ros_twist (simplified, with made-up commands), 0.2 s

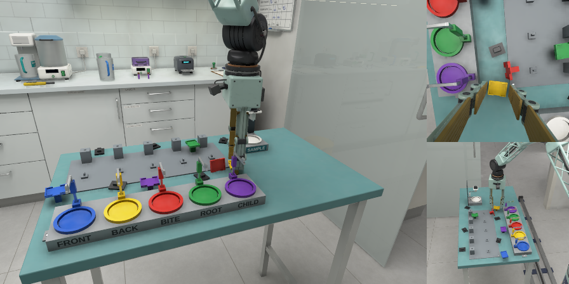R 474 -666 54, 0 1 -100, 97 -23 0, 57. Base. Camera -153 -353 411, 85 -33 -41, -35 -94 2

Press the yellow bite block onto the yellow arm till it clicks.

twist: {linear: {x: -0.002, y: 0.003, z: -0.037}, angular: {x: 0.01, y: 0.01, z: 0.00}}
gripper: {position: 0.038}
cmd_vel: {linear: {x: 0.000, y: 0.000}, angular: {z: 0.00}}
